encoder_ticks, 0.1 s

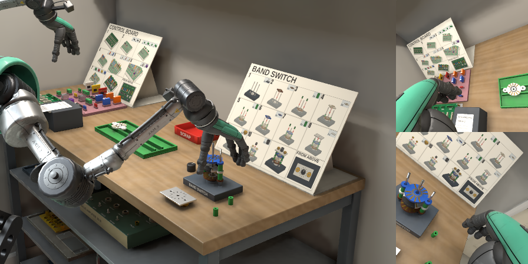R joints -32 47 90 96 67 -92 -16, 197 -715 981, 0 0 -100, 87 -49 0, 96, tips 16 -11 123, 21 105 125, 4 100 126, -12 98 123, -28 96 106. L joints 121 13 -81 90 -105 95 -105, 506 -67 1127, 0 0 -100, -100 0 0, 96, tips 15 12 123, 21 -106 124, 4 -106 125, -13 -107 122, -28 -104 102. Torso joints 212. Base. Camera -989 -1151 1525, 87 36 -34, 39 -92 1
1687,2582,3075,3135,2813,1004,1867,96,16,-11,123,21,105,125,4,100,126,-12,98,123,-28,96,106,3422,2194,1127,3071,850,3132,856,96,15,12,123,21,-106,124,4,-106,125,-13,-107,122,-28,-104,102,212,0,0,2048

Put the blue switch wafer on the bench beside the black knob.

1688,2583,3072,3138,2813,1005,1870,96,15,-7,124,21,102,125,4,101,126,-13,102,121,-28,96,106,3422,2194,1127,3071,850,3132,856,96,15,12,123,21,-106,124,4,-106,125,-13,-107,122,-28,-104,102,212,0,0,2048
